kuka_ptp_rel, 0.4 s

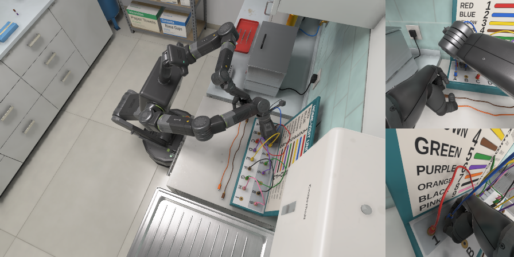R joints 126 4 -106 52 -107 88 -73, 739 -80 65, 23 10 -97, 55 -84 4, 1, tips 19 35 107, 19 58 109, 6 46 62, -10 43 56, -22 42 51. L joints 138 26 -95 112 69 -76 129, 552 -18 140, 28 -53 -80, -90 -43 -3, 15, tips 18 -26 106, 17 -68 108, 6 -44 74, -10 -40 66, -22 -39 59. Torso joints 114. Base. Camera 588 -657 1222, -21 38 -90, 93 36 -7

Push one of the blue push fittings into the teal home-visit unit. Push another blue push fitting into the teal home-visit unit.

R: PTP_REL {A1 -0.41, A2 -0.25, A3 -0.11, A4 -0.56, A5 -0.12, A6 -0.33, A7 -0.12}
R: GRIP(0.0)
L: PTP_REL {A1 -0.08, A2 -0.04, A3 -0.04, A4 -0.21, A5 0.00, A6 0.10, A7 -0.15}
